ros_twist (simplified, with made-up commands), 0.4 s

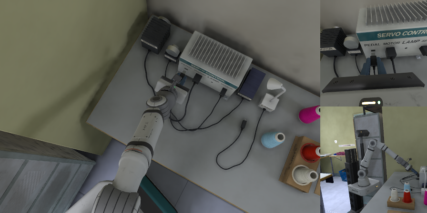R 631 290 78, 74 25 -63, 33 -94 1, 18. Base. Camera 343 83 1120, 14 17 -98, 74 -67 0

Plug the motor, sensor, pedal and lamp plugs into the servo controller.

twist: {linear: {x: 0.021, y: 0.008, z: -0.002}, angular: {x: 0.02, y: -0.02, z: -0.02}}
gripper: {position: 0.000}
cmd_vel: {linear: {x: 0.000, y: 0.000}, angular: {z: 0.000}}
